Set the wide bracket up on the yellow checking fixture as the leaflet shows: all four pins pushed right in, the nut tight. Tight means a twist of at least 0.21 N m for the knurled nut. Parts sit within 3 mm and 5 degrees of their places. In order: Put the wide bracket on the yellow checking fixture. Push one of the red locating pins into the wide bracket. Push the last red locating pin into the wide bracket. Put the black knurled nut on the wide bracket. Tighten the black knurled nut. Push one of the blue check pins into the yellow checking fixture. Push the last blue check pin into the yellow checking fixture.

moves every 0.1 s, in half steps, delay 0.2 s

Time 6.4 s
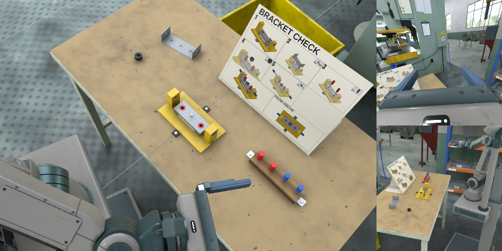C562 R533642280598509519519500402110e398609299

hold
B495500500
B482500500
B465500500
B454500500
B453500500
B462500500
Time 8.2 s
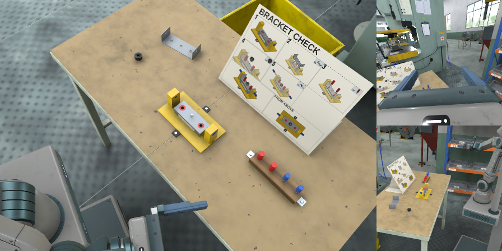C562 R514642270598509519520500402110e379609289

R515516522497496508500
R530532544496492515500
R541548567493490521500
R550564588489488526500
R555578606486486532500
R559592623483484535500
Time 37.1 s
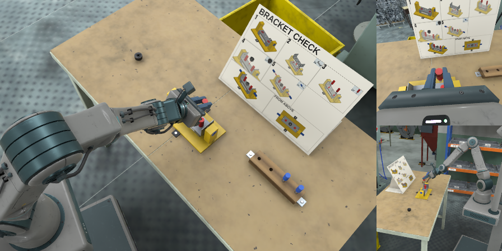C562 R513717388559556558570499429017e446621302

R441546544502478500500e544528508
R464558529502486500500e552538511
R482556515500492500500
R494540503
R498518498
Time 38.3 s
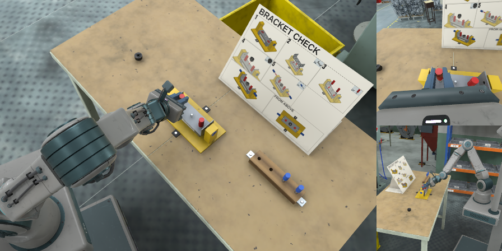C562 R502731396550556565580499439017e458629304

R502518500
R498522498
R498528498
R500532500
R500526500
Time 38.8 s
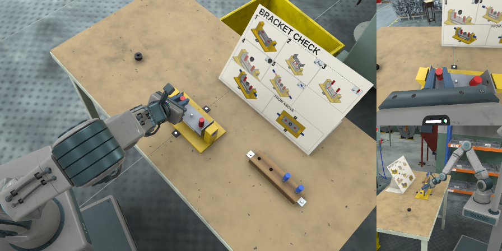C562 R502736397550556565580499439017e463634305

R500516500
hold
R500506500500500502500
hold
hold
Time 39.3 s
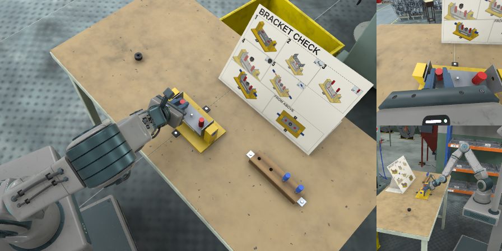C562 R502740397551556566580499439017e465636306

R500506500500500500510
R500506500500500500507
hold
hold
R500498500
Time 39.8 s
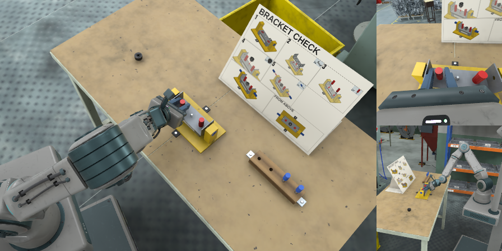C562 R502741397550556566580500439024e466637305

hold
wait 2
R497486496
R495470491
R488446487
R483434490496500503532
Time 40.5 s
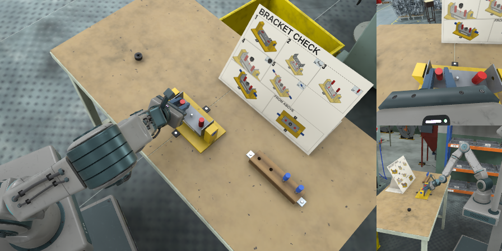C562 R501737396550556566580500439024e464635304

R470436514487496508500
R457450542478494513500
R455474557476494513500
R463492552479494511500
R471504542481496511500e449486570
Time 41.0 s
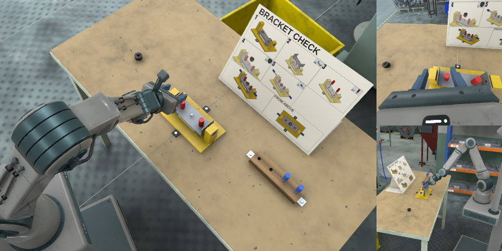C562 R493725403543568559582498443056e444620312

R475506540483496510500e445490572
R475504538487496508500
R478506531489496508500
R481504527489498508500
R482504529489496506500
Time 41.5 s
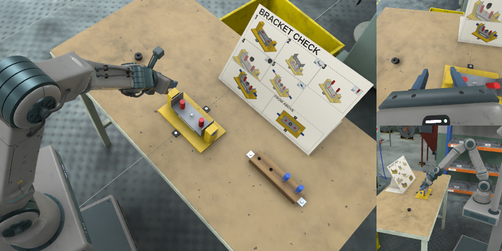C562 R487726411536577552584498446056e430618329

R480504529489496506500
R478508533485496508500
R468510549479496511500
R458512564474494514500
R452512573470492516500
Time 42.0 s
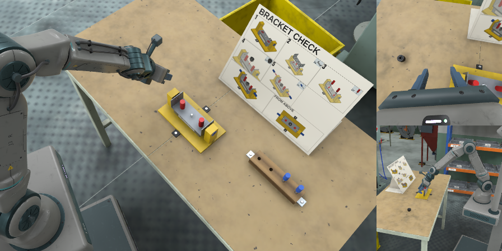C562 R480727422527587542586497450056e415622347

R450512578468490517500
R446514580468490517500
R446516580468490518500
R448522580468492518500
R450528578470492518500
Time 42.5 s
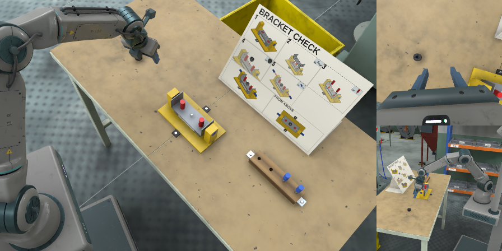C562 R469730440512597520590497457056e407637368

R455544567474492516500
R466554549480494513500
R482550529489496508500
R493536511
R498518502
